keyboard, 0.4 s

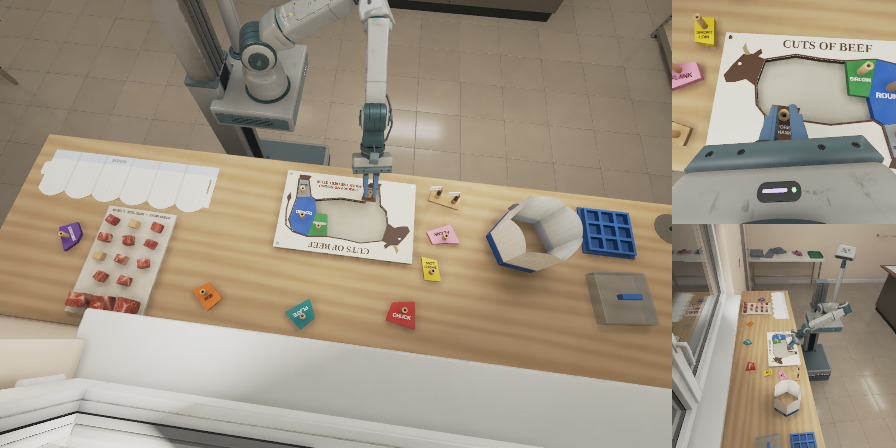R 103 878 420, 1 80 -60, -100 -2 -3, 15. Base. Camera 1827, 0 94 34, 100 0 0

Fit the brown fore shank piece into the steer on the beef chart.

> d13 f6 w4 x15
